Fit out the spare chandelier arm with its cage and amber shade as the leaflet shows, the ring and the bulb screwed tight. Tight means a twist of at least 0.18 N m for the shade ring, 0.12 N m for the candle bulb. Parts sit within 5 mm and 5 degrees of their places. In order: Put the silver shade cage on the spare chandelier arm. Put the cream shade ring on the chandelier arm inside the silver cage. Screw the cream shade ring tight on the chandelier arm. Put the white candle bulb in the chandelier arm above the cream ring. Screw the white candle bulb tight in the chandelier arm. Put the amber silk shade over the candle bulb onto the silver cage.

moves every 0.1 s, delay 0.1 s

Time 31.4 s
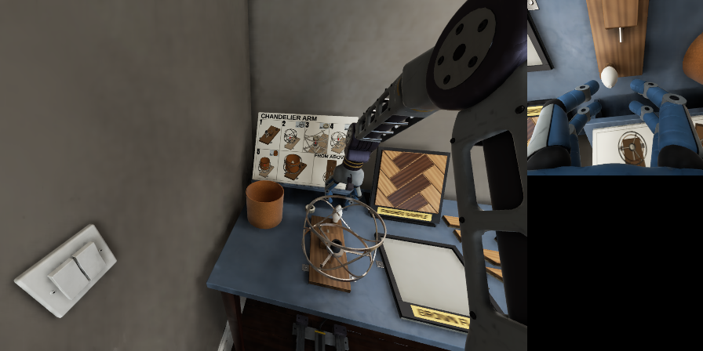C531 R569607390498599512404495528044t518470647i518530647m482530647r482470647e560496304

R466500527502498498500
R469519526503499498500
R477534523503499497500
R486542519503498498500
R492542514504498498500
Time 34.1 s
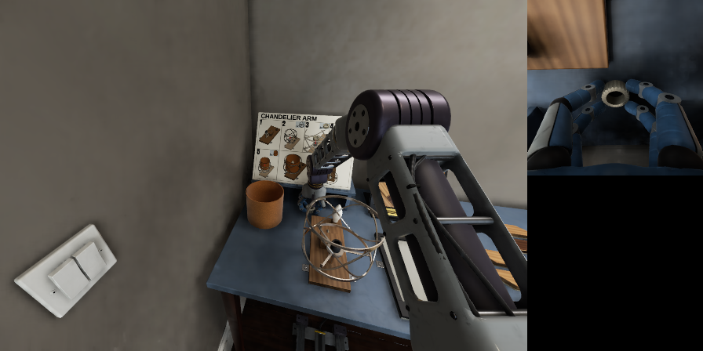C531 R552640412505598522403500523026t518480647i518522647m482522647r482478647e549521325

Rt500501500i500495500m500499500r500505500
Rt500500499i500499500r500505500
Rt500503499i500497499m500498499r500501500
Rt500508498i500493498m500492498r500505498
Rt500511497i500488496m500487496r500509496
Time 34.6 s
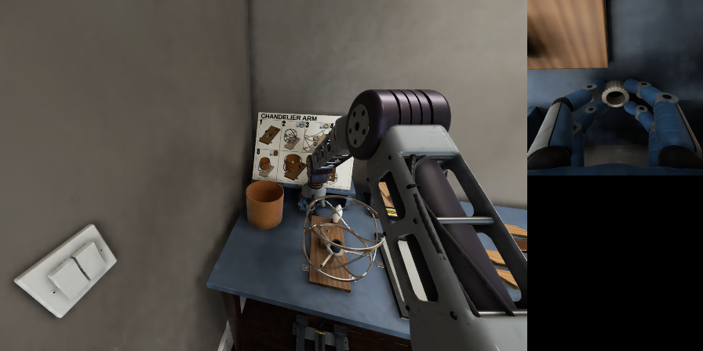C531 R552640413505598522403500523024t519480647i518521647m482521647r482481647e549521325

Rt500509497r500510496
hold
R499499499
R499497499
R499492497
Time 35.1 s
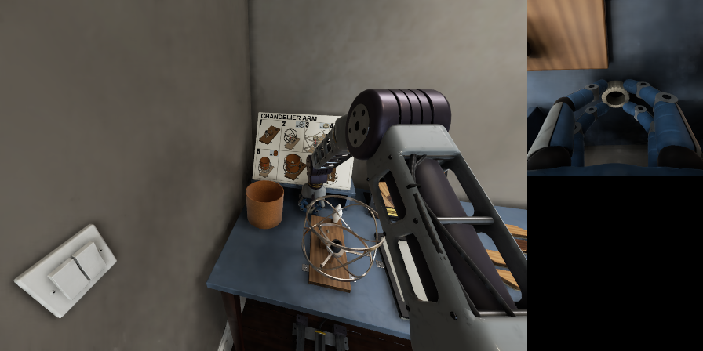C531 R552639412505598522403500523021t519483647i518519647m482519646r482483646e549520324

R499488495
R498483492
R498481492
R499487495
R500496498
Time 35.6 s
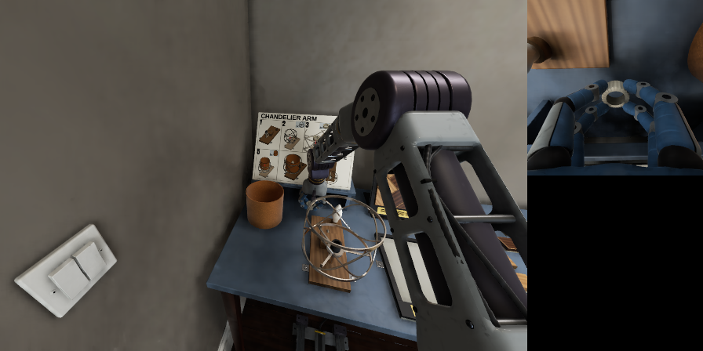C531 R551632409505597522403500523020t519483647i518519647m482519646r482483646e549514321

hold
hold
R499487495500493500500
R499473488500487500500
R499460483500485500500
R498455481499484500500
